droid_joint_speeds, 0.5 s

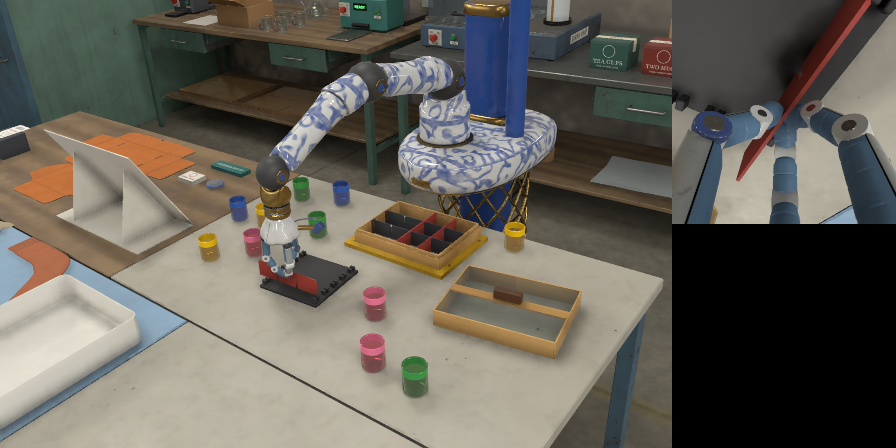R joints -2 70 -8 49 9 62 -11, 691 -13 48, 0 0 -100, 99 11 0, 0, tips 0 -9 146, 6 4 145, -5 4 145. Torso joints 579. Base. Camera 1557 1038 887, -62 -62 -47, -68 73 -8

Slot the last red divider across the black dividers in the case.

[-0.03, -0.21, -0.02, 0.19, 0.00, 0.02, 0.08, 0.77, 0.000, 0.000, 0.000, 0.000, 0.000, 0.000, 0.002, -0.002, 0.000, 0.000, 0.000, 0.000, 0.000]
